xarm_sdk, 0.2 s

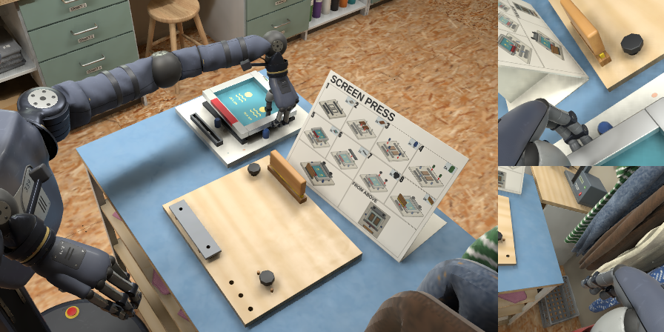R 362 -201 1199, 0 0 -100, 100 0 0, 96, tips 15 -12 123, 21 106 124, 4 106 125, -13 107 122, -28 104 102. L 554 571 920, -24 10 -97, -66 71 24, 19, tips 16 -29 124, 25 -64 125, 7 -64 125, -10 -43 56, -22 -41 51. Base. Camera 659 -585 1933, -10 68 -72, 99 15 0
right.set_servo_cartesian([362.2, -200.8, 1199.0, -180.0, 0.0, 90.0])
right.set_gripper_position(850)
right.move_thumb(14.9, -12.1, 123.1)
right.move_index(21.1, 105.7, 124.2)
right.move_middle(3.9, 106.3, 125.3)
right.move_ring(-12.5, 106.7, 121.6)
right.move_little(-28.2, 104.4, 102.2)
left.set_servo_cartesian([554.0, 571.4, 920.5, 166.1, -6.1, -135.8])
left.set_gripper_position(172)
left.move_thumb(15.9, -29.3, 124.1)
left.move_index(24.9, -63.6, 125.1)
left.move_middle(7.0, -63.9, 124.7)
left.move_ring(-9.8, -43.2, 56.2)
left.move_little(-21.8, -41.4, 50.8)
base.move(0.0, 0.0, 0.0)

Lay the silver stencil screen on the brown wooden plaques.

right.set_servo_cartesian([361.8, -200.9, 1199.2, -180.0, 0.0, 90.0])
right.move_thumb(14.9, -12.0, 123.1)
left.set_servo_cartesian([552.9, 570.6, 913.2, 166.7, -3.5, -135.9])
left.set_gripper_position(38)
left.move_thumb(18.6, -63.4, 108.5)
left.move_index(21.8, -47.1, 119.0)
left.move_middle(5.8, -49.3, 118.7)
left.move_ring(-9.9, -43.4, 56.1)
left.move_little(-21.2, -40.6, 51.4)
